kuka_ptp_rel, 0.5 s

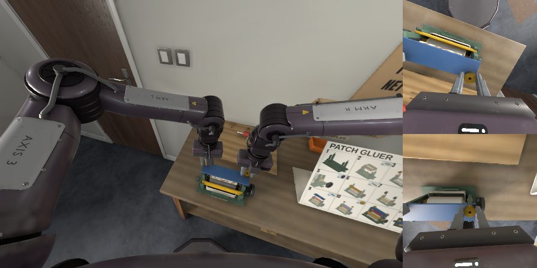R joints 121 44 -129 124 -65 10 -3, 397 -188 948, 0 0 -100, -21 -98 0, 27. L joints 108 6 -113 93 -68 16 -7, 448 -26 946, 0 0 -100, 8 100 0, 27. Torso joints 741. Base. Camera 138 -2 1452, 69 0 -73, 0 -100 0

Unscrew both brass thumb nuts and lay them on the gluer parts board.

R: PTP_REL {A1 0.42, A2 -0.19, A3 -0.33, A4 0.19, A5 0.22, A6 0.08, A7 -63.44}
R: GRIP(0.0)
L: PTP_REL {A1 -1.52, A2 0.75, A3 2.02, A4 -0.18, A5 -2.09, A6 -1.41, A7 62.93}
L: GRIP(0.0)
